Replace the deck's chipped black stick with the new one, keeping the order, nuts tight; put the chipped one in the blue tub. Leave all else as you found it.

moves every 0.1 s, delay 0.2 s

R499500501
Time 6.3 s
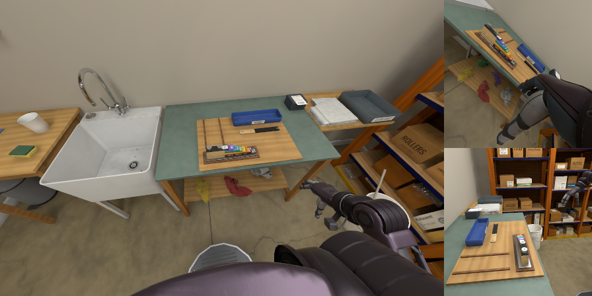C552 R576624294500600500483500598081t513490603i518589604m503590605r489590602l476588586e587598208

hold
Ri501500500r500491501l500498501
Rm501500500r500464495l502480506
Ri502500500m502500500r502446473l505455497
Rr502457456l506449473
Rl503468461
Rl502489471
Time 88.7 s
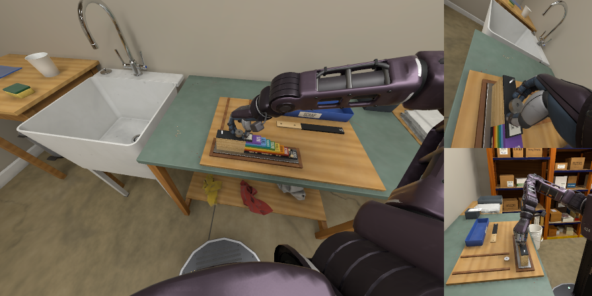C552 R516584335501600499435501576029t512519605i520560605m505560606r491534555l482533549e592523296

R497499500500556500500e447464520
R498500499500557500500e433451512
R499500500500558499500e425448502
R500499500500558499500e423455494
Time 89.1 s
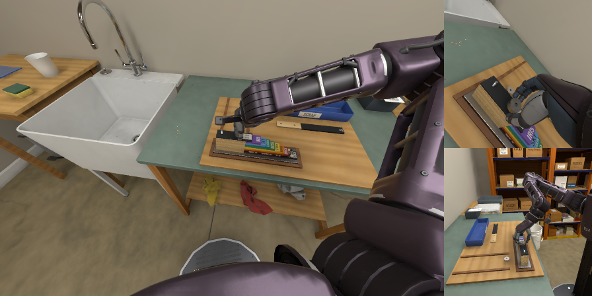C552 R515584335499600499506501600029t512519605i520560605m505560606r491534556l482533550e578516304

R501499500500558499500e426466489
R500499500500551500500e446484494
R499499500500530500500
hold
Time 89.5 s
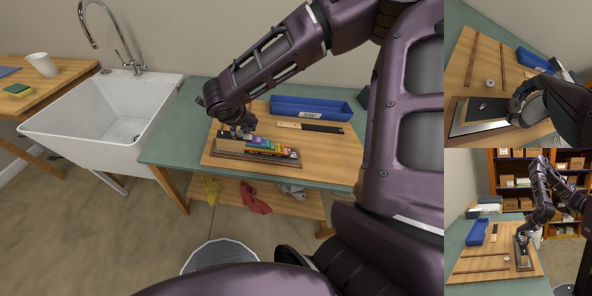C552 R516584335500600500579500562029t512519605i520560605m505560606r492534556l482533550e547498303

R500500499
hold
Rt500505500i500496501m500494500
hold
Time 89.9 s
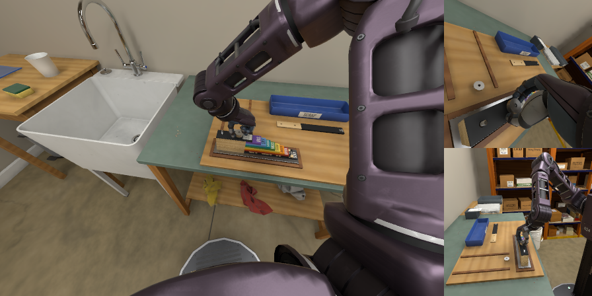C552 R516584335500600500592500539029t512519605i520560605m505560606r491534556l482533550e540498302

R500499500501499500500t500505500i500495500
R500499500501498500500t500503499i500498499m500498499
R500499499500495500500t501508498i499497499m500497498r500500498l500500499
R500500499500487500500t501514496i499496498m500495497l501500498
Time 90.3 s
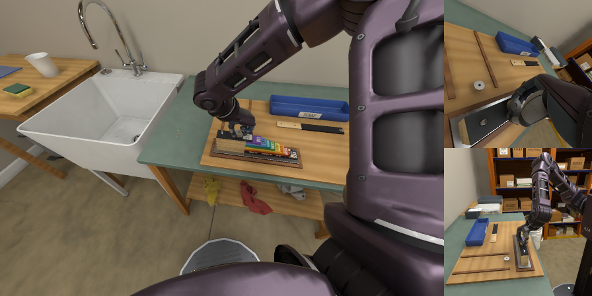C552 R516584336500600500592500540022t512521605i520556606m505555606r492534556l482533550e541497302

R500500500500476500500t501514496i499495499r500500497
R500499500500461500500t501515496i499494498m500495498l501501498
R499499499500449500500t501515496i499493499r500500498l501500498e544503495
R499499499500444500500r500500498l500500498e564519499
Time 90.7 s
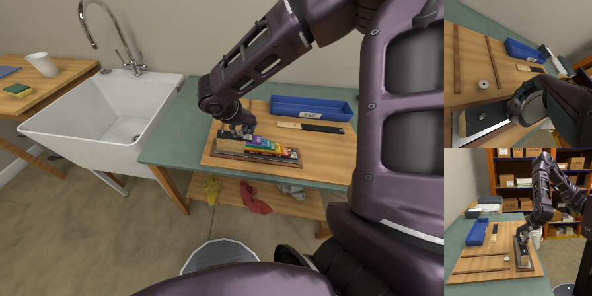C552 R516584336500600500582500557020t513523604i520556605m505554604r492534554l482533548e544496302

R499500499500443500500i499493498m500494498r500500498l500500498e576537501
R498500499500443501500i499492498r500500498l500500498e579551498
R498499499500444500500e571557492
R499499499501446500500r500500498l500501498e555548486
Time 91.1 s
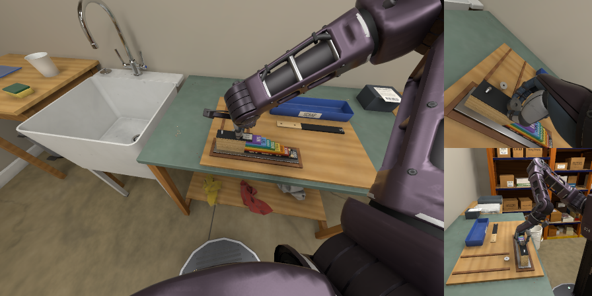C552 R516584336500600499517501598019t513524604i520556606m505555605r492534551l482533546e568504301

R499500499501448500500
R498500498500452500500
R499500499500456500500t500513496r500501499l500501499e513514494
R499500499500457500500
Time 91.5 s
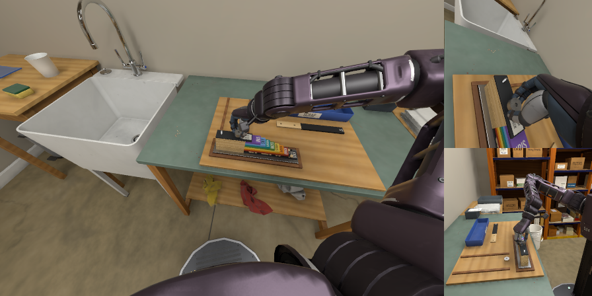C552 R515584336500600500435500576019t513524604i520556606m505555605r492533549l482534544e592523295

R499500499501456500500
R499500498501454500500
R499500498500450500500t501514496r500501499
R499500498500446499500
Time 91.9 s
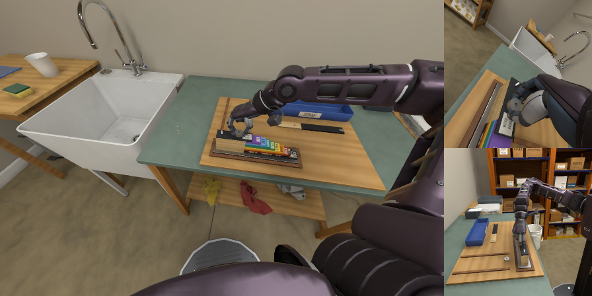C552 R515584336500600500405500531019t512524604i520556606m505555605r492534548l482535543e593528296

R499500498500443500500e469509527
R499500498500444500500e464499525
R499499497500462500500e473494516
R499499497500483500500
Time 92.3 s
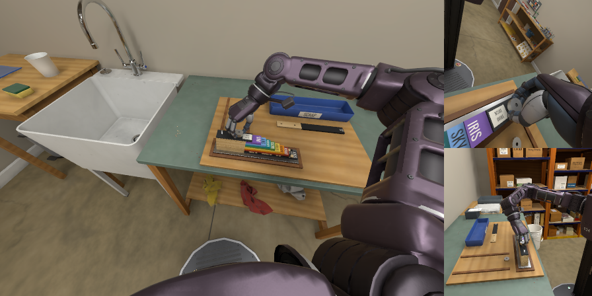C552 R516584336500600500410500455019t512524604i520556605m505555605r492535547l482535543e585535306

hold
R500500498501500499500
hold
Rt501513496i500495498m500496498r500501500
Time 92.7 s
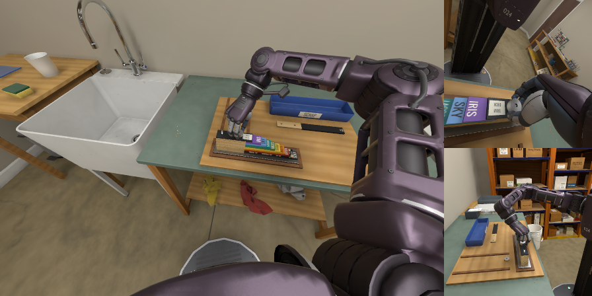C552 R515584335499600499431499427019t512523604i520555605m505554605r492535547l482535543e577534310

Rt500505499i500498500m500498500
R500499498501503499500t500499500i500501500m500501500r500499500
R500499498501511499500t500497500i499503500m500503500r500499500
R500499499500520499500t500496500i499505500m500504500
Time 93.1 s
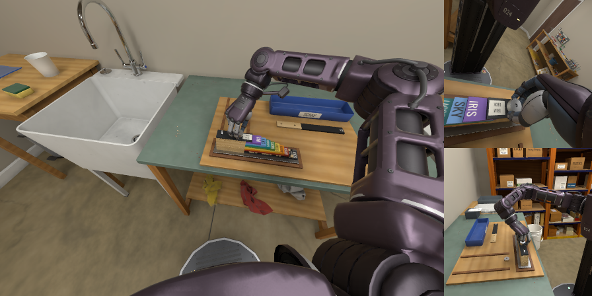C552 R515584335500600500430500429021t512522605i520555606m505554605r492536547l482535543e578534310

R500499499500534500500i500504500e523493483
R500499499501548500500m500503500r500500501l500500501
R500499499501554500500t501500500r500500503l500499503
R500499499500554500500r500499503e522483475
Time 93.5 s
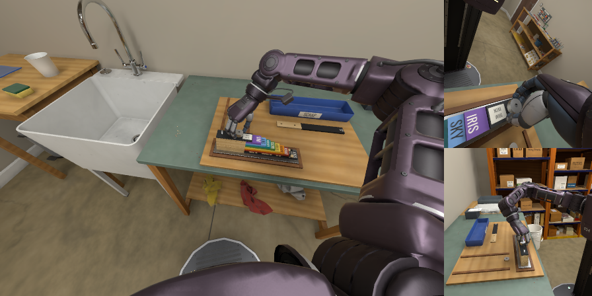C552 R516584336501600500409501460028t512518605i519560605m505558605r492535547l482535543e583532306

R499499499500549501500r500499505l501498504
R498499498500543501500l500500503
R498500498500539500500r500500503
R499500498500538500500l500500501e499492497
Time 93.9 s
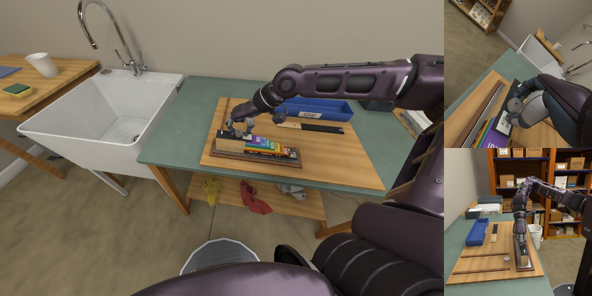C552 R516584336501600500406500533029t513518604i520560605m505560605r492534552l482533547e592525296

R499499499500541500500r500500502l501499502e501510504
R499499501500544501500e495515512
R499499502501549501500l500500501
R498499501501554500500e466485522
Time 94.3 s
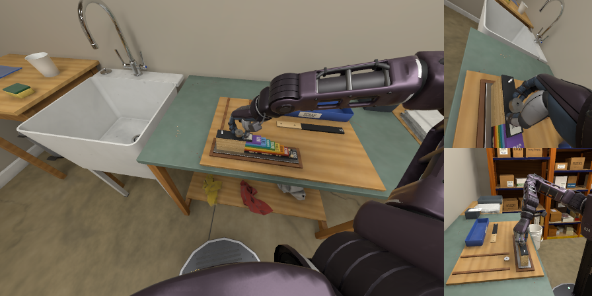C552 R516583335501600499439501579029t513518604i520560605m505560605r492534554l482533549e592522295

R497500499500557500500e449468521
R498500499500557500500e436453513
R499500500500557499500e426448503
R500499500500558499500e422453495
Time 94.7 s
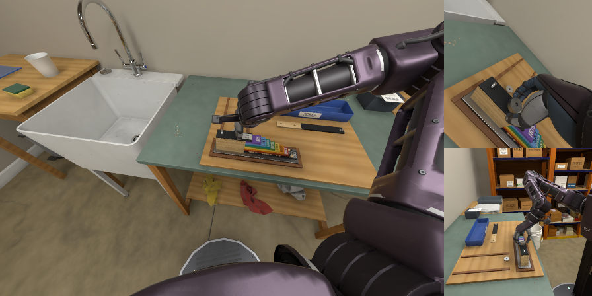C552 R515584335499600500513501599029t513518604i520560605m505560605r492534555l482533550e579517303

R500499500500558499500e425464489
R500499500500554500500e441481493
R499499500500534500500
R499499500500513500500
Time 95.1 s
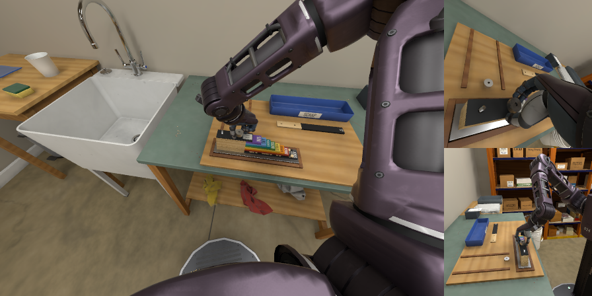C552 R516584336500600500582500557029t513518604i520560605m505560605r492534555l482533550e548498303

hold
hold
Rt500505500i500495500m500496500
R500500499500499500500
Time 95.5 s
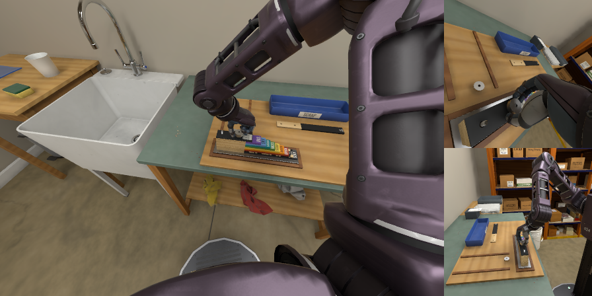C552 R516584336500600500592500539029t513518604i520560605m505560605r492534555l482533550e540497302

R500500499500498500500t500505500i500494500m500496500
R500499499500495500500t500502500i500499500m501500500
R499499499500488500500t500508498i500497499m500498499r500500499l500500499
R500500499500479499500t501512496i499495498m500496498r500500497l501500498
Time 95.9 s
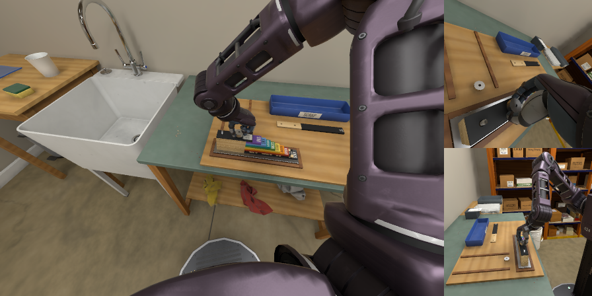C552 R516584336500600500591500541022t513522605i520556606m505556605r492534555l482533550e540497302

R500500500500464500500t501513496i499494498
R500500499500451500500l501500498e541501495
R500500499500444500500t500513496i499494498m500496499r500500498l500500498e563517500
R499500499500444500500t500514496i499493498m500495499r500500498e577537503
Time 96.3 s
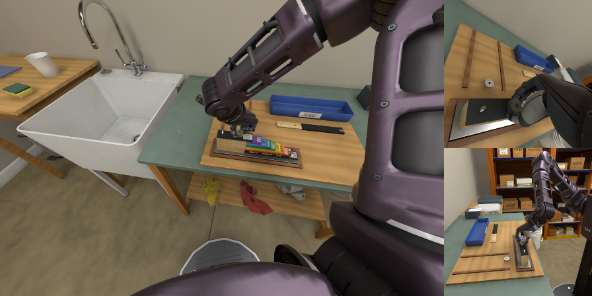C552 R516584336500600499567500574020t514523604i520555605m505555604r492534553l483533548e546496301

R499499499500443501500i499492498r499500498l500500498e582552499
R499499499500443501500m500494498r499500498e575559493
R499500499501446500500e558555488
R499500499501448500500t500512497r500501498l500501498
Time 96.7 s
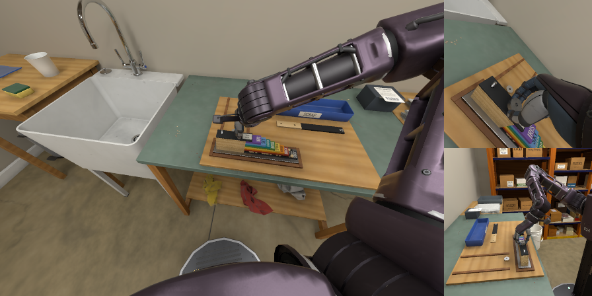C552 R515584335500600499491501600019t513524604i520556605m505556605r492534550l482533546e575509300

R499500499500451500500
R499500499500455500500
R499500499500458500500
R499500499500457500500t501513496r500501499l500501499
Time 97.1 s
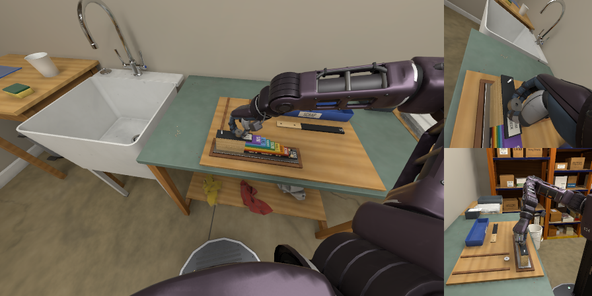C552 R515584336501600500426501567019t513524604i520555605m505555605r492534548l482534544e593525295

R499500499500456500500
R499500499500453500500e488513516
R499500499500448500500
R499500498500444500500
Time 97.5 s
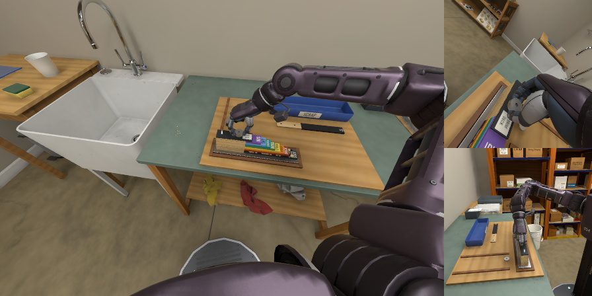C552 R516584336501600500400501501019t513524604i520555605m505555605r492535547l482535543e591532300

R499500498500442500500e464504527
R499499498500455501500e469494519
R499499498500478500500
R499500498501494500500
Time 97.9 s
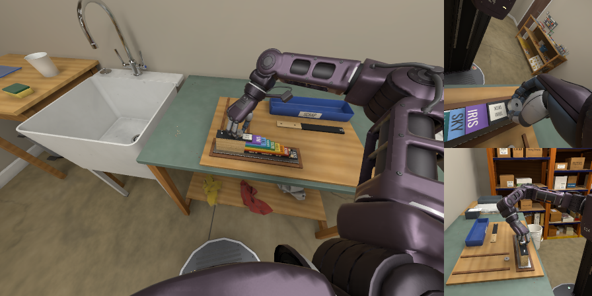C552 R515584335500600499423500436019t512523604i520555605m505555604r492535547l482535543e582534308

hold
hold
R499499498500501499500t500507498i500497499m500498499
R500499498500504499500t501500500i500500501m500499500
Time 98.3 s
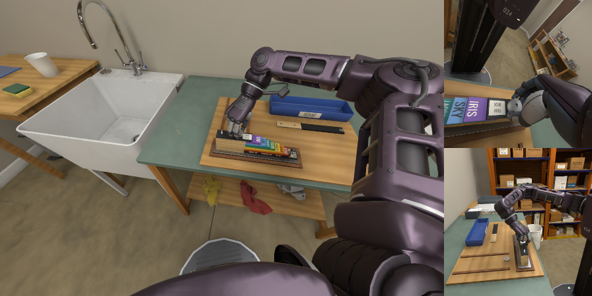C552 R515584336499600500431499428019t513523604i520555605m505555604r492535547l482535543e577533310

R500499499501512499500t500498500i500502500m500502500
R500499499501522500500t500497500i500504500m500504500
R500499499500537500500e525495482
R500499499500549500500
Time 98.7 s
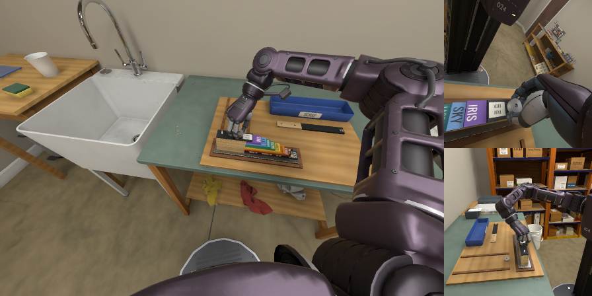C552 R516583336500600500422500437023t512521604i520556605m505556605r492535547l482535543e579533309

R500499499501554500500i500502500r500499504l500499503e528486473
R499499498501554500500m500501500r500499503
R498499498500549501500m500501501l501498505
R498499499500542501500r500500502
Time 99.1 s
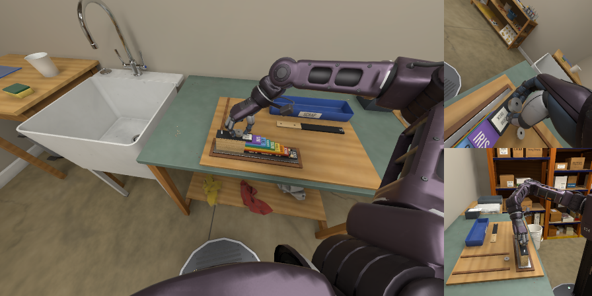C552 R516584336501600501400501503028t512519604i520559605m505559604r492535549l482534544e590529300

R499499499499538501500e498481492
R499500498499538500500e499495498
R499500499500541500500r500500502l500500502e499509506
R499499501501545500500e493512513
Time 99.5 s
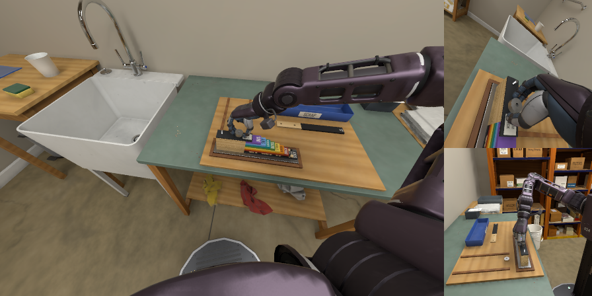C552 R516583335500600499420501560028t512519604i520560605m505560605r492534552l482533548e592520294

R499499502501550500500
R498499501501555500500r500500502e463482522
R497499500500557500500e447463519
R498500499500557500500e433451511
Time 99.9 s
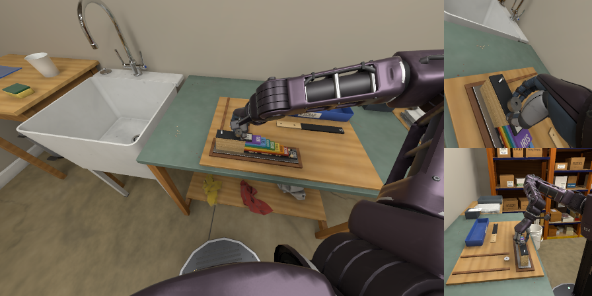C552 R516583335500600499476501597029t512519604i520560605m505560606r492534554l482533550e588522299

R499500499500557499500e426449501
R500499500500558499500e423456493
R500499500501558499500e428469491
R499499500501550500500e446485494
